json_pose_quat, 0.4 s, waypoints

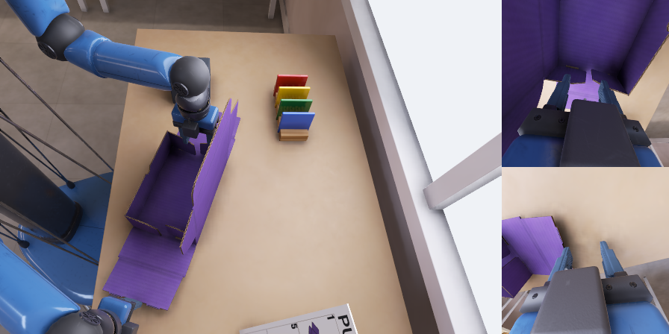R 393 -318 27, 3 18 -98, -14 -97 -18, 55. L 455 102 81, 2 0 -100, -99 11 -2, 55. Base. Camera 586 -326 769, 1 48 -88, 99 13 8
{"right": {"position": [0.393, -0.318, 0.027], "rotation": [0.091, -0.993, 0.073, -0.009], "gripper": 0.055}, "left": {"position": [0.455, 0.102, 0.081], "rotation": [0.008, -0.666, 0.746, -0.006], "gripper": 0.055}, "base": [0.000, 0.000, 0.000]}

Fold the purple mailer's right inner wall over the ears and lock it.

{"right": {"position": [0.403, -0.278, 0.036], "rotation": [0.225, -0.972, 0.071, -0.015], "gripper": 0.056}, "left": {"position": [0.455, 0.103, 0.063], "rotation": [-0.002, -0.664, 0.748, 0.000], "gripper": 0.058}, "base": [0.000, 0.000, 0.001]}
